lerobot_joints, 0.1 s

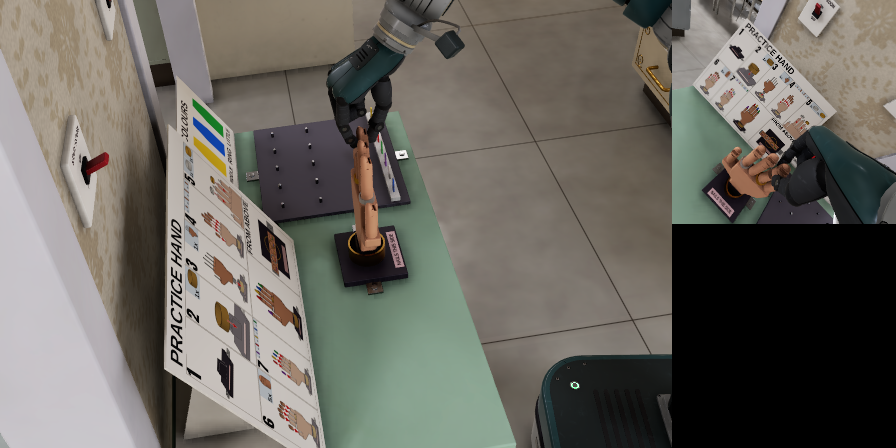R joints 116 32 -99 102 83 -65 52, 558 17 227, 0 0 -100, 92 39 0, 3, tips 16 34 124, 17 59 125, 6 45 63, -10 43 56, -22 42 51. Torso joints 595. Base. Camera 527 902 905, 6 -72 -69, -100 -3 -6
{"j1.pos": 115.7, "j2.pos": 31.7, "j3.pos": -99.1, "j4.pos": 102.3, "j5.pos": 83.5, "j6.pos": -65.2, "j7.pos": 52.1, "grip.pos": 3, "thumb_x.pos": 16.5, "thumb_y.pos": 34.2, "thumb_z.pos": 124.0, "index_x.pos": 17.0, "index_y.pos": 58.6, "index_z.pos": 125.0, "middle_x.pos": 6.4, "middle_y.pos": 45.2, "middle_z.pos": 62.8, "ring_x.pos": -10.1, "ring_y.pos": 43.1, "ring_z.pos": 55.6, "little_x.pos": -21.9, "little_y.pos": 41.6, "little_z.pos": 50.5, "t1.pos": 595.4, "forward.pos": 0.0, "left.pos": 0.0, "turn_left.pos": 0.0}

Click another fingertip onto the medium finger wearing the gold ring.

{"j1.pos": 115.6, "j2.pos": 31.7, "j3.pos": -99.2, "j4.pos": 102.6, "j5.pos": 83.0, "j6.pos": -65.0, "j7.pos": 52.4, "grip.pos": 0, "thumb_x.pos": 20.4, "thumb_y.pos": 62.4, "thumb_z.pos": 111.8, "index_x.pos": 20.6, "index_y.pos": 32.5, "index_z.pos": 112.5, "middle_x.pos": 6.3, "middle_y.pos": 45.4, "middle_z.pos": 62.9, "ring_x.pos": -10.2, "ring_y.pos": 43.4, "ring_z.pos": 55.4, "little_x.pos": -21.5, "little_y.pos": 41.6, "little_z.pos": 50.5, "t1.pos": 595.4, "forward.pos": 0.1, "left.pos": 0.1, "turn_left.pos": 0.0}
